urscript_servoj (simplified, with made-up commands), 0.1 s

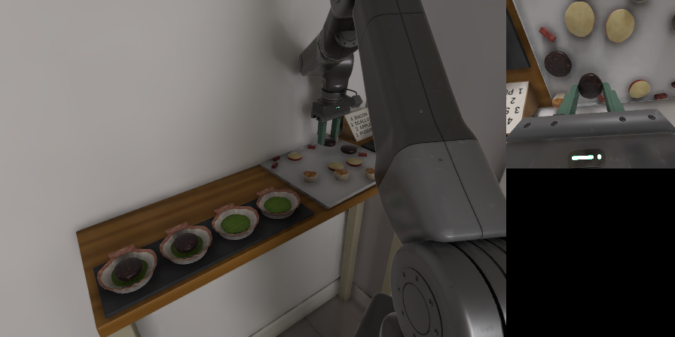R joints 49 58 54 2 65 -30, 456 -540 49, 6 -2 -100, 34 94 0, 41. Torso joints 482. Base. Camera 104 265 443, 54 -68 -49, -80 -60 -6
servoj([0.8522, 1.0053, 0.9410, 0.0382, 1.1369, -0.5197])
rq_move(159)
set_torso([0.482])
set_base([0.000, 0.000, 0.0000])

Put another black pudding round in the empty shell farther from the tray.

servoj([0.8105, 0.9170, 1.0535, 0.0359, 1.1126, -0.4779])
rq_move(161)
